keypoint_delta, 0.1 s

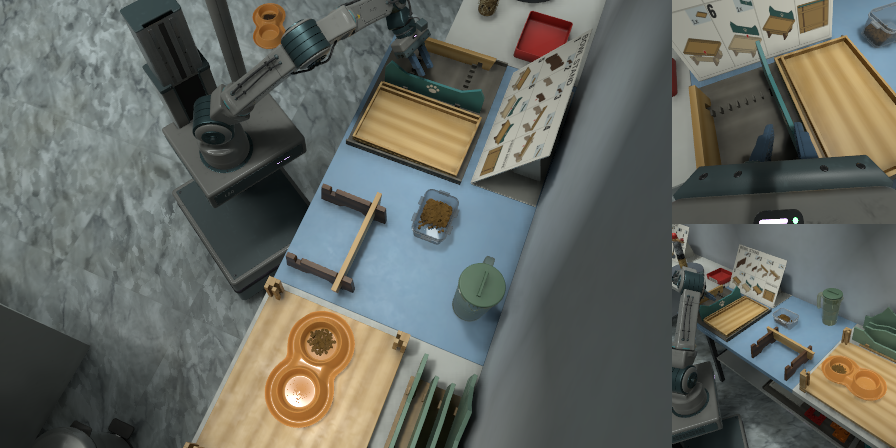R 211 1395 1089, 48 76 -44, -66 -1 -75, 28. Base. Camera 1502, -3 92 39, 100 4 0

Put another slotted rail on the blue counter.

R514502545509500522519501515 B500500500
